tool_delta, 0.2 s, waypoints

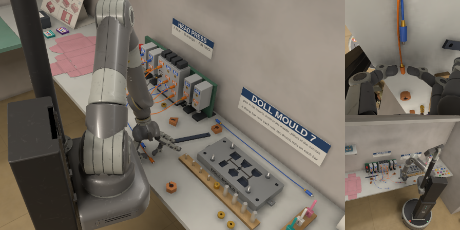R -30 1088 968, 16 97 -16, 91 -8 41, 20, tips 0 -23 157, 30 125 157, 0 21 160, -30 123 158. Base. Camera 1107, 4 66 75, 100 -6 0

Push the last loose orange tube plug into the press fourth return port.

R504498514500500500499t500500500i500500500m500501500r500503497 B500500500
